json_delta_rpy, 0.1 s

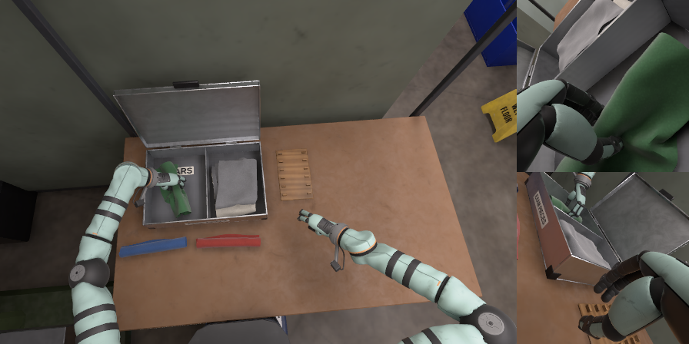R 456 -240 962, 24 24 -94, 67 66 34, 28, tips 13 19 104, 18 60 105, 3 59 105. L 634 190 881, 0 0 -100, -23 97 0, 16, tips 14 -26 104, 18 -54 105, 3 -55 106. Base. Camera 298 -72 1891, 34 -3 -94, -9 -100 0

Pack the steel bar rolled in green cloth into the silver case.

{"left": {"position": {"x": -1.2, "y": 3.5, "z": 2.1}, "rotation": {"roll": 0.0, "pitch": -0.4, "yaw": -2.4}, "grip": 0.01, "index": {"index_x": 0.1, "index_y": -1.0, "index_z": 0.8}}}
